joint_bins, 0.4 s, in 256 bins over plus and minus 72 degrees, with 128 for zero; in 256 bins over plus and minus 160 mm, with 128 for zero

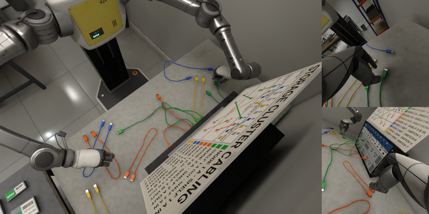R joints 89 87 -123 103 10 20 76, 620 -351 193, 13 22 -97, 66 71 25, 14, tips 15 29 134, 17 72 136, 7 47 80, -11 44 71. L joints 66 46 -69 55 103 -110 -146, 643 388 63, 1 0 -100, 98 19 1, 14, tips 15 -29 134, 16 -73 135, 7 -46 79, -11 -43 71. Torso joints 696. Base. Camera 830 -220 941, -29 24 -93, 65 76 -1

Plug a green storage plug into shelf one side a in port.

128 128 128 128 128 128 128 34 128 128 128 128 128 128 128 128 128 128 128 128 129 131 129 128 137 132 139 35 128 128 128 128 129 128 128 128 128 128 128 128 128 128 128 128
